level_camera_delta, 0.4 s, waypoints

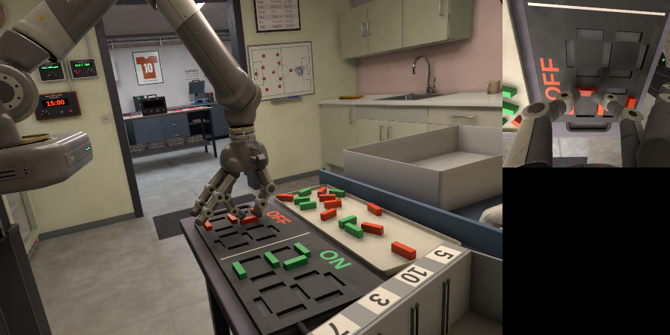R -40 291 741, -3 100 -1, -93 -4 -37, 18, tips 0 -23 176, 30 125 157, 0 19 176, -30 125 157. Camera 337, -3 24 97, 99 11 0

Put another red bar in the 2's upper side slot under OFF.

R497498499500499500510t500494500i500499501m500509502r500499500
